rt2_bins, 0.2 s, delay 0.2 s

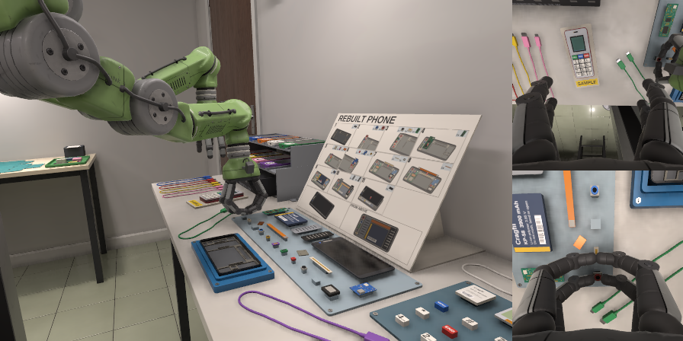R 467 92 24, 0 -17 -99, -100 -1 0, 0, tips 18 -8 130, 18 5 131, -18 12 132, -18 -12 132. L 432 290 172, 0 0 -100, 0 -100 0, 126, tips 18 74 147, 18 -74 147, -18 -74 147, -18 74 147. Base. Camera 207 -693 303, 34 92 -19, 93 -36 -5

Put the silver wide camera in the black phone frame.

0 114 104 132 130 121 128 255 128 128 128 128 128 128 128 128 128 128 128 128 128 128 128 128 128 128 0 128 128 128 128 128 128 128 128 128 128 128 128 128 128 128
